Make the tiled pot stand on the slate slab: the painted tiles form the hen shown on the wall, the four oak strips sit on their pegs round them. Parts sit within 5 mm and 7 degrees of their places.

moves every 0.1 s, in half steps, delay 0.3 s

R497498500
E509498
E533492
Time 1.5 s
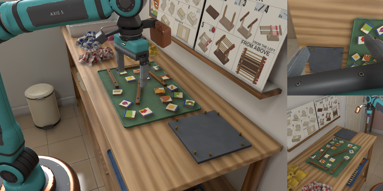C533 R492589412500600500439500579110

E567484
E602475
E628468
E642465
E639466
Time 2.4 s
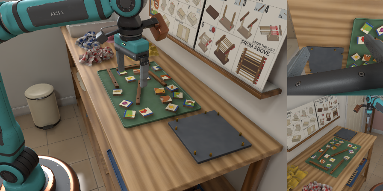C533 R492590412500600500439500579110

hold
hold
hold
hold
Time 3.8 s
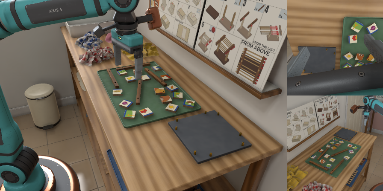C533 R487590428499600500441500581110

R444504667502510501500
R444504666502510501500
R444504665503510499500
R444504664503508499500
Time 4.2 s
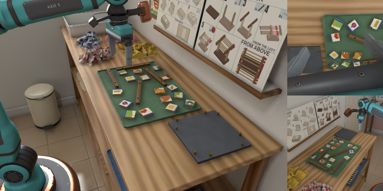C533 R478591457500600499446501584110

R444504664503508499500
R444504664502508501500
R445504666502508501500
R446504667502508501500
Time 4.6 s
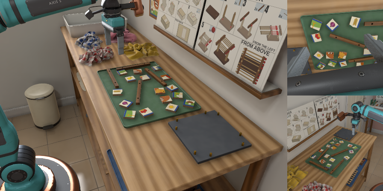C533 R470592480500600499450501586110

R446504666503508499500
R446502666503510499500
R447504662502510501500
R452502646502508501500
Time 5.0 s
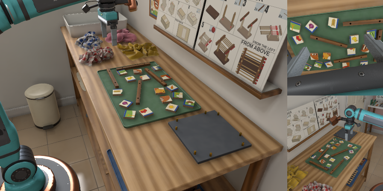C533 R462593506500600499453501589110

R459502622502506501500
R470500590
R480500559
R488500532502502501500
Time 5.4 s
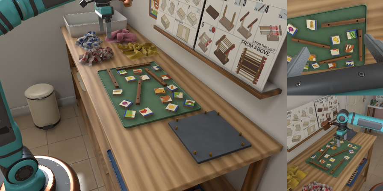C533 R454594532500600499458501591110

hold
hold
hold
hold
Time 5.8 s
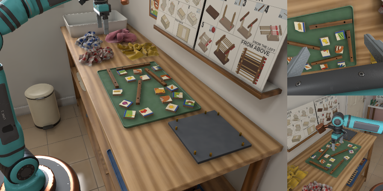C533 R450594544500600500459501591110

hold
hold
R500496496
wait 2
R499496497
hold
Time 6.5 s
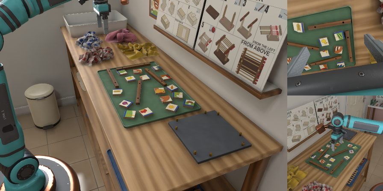C533 R450594544500600500460500592110

hold
E493506
E473521
E441544
E406570
E376593
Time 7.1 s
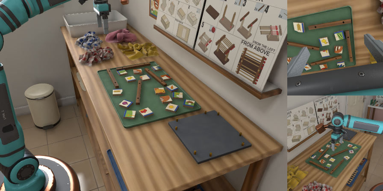C533 R450594544500600500460500592110

E356608
E348614
E353610
E371597
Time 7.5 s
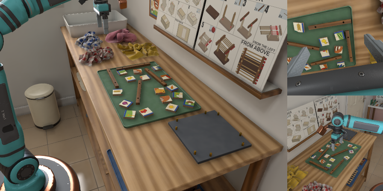C533 R450594544500600500460500592110

E400575
E437547
hold
hold
